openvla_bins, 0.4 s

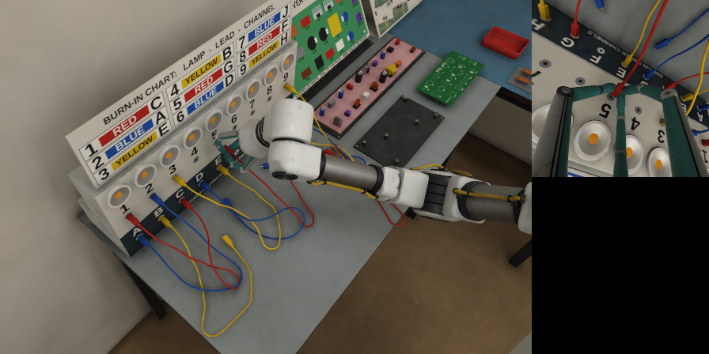R -93 -61 1023, -48 13 87, -65 62 -45, 7, tips 0 -15 199, 6 5 197, -6 5 198. Base. Camera 957, 1 -58 -82

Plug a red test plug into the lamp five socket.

119 125 133 119 141 129 27 128 132 125 125 126 126 131 127 126 128 128 128
